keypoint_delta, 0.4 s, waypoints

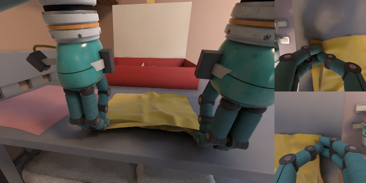R 115 140 162, -3 98 21, -16 21 -96, 0, tips 0 -3 141, 12 6 145, -12 5 145. L -72 139 199, 3 98 19, 15 -19 97, 0, tips 0 3 142, 12 -6 145, -12 -3 144. Base. Head 8 22. Camera 967, 0 37 93, 100 0 0

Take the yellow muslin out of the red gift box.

R501504510499506479498502479t500513492i500485493m500488494 L502506514496506473496501472t500486492i500513494m500510495 B500500500 E502499
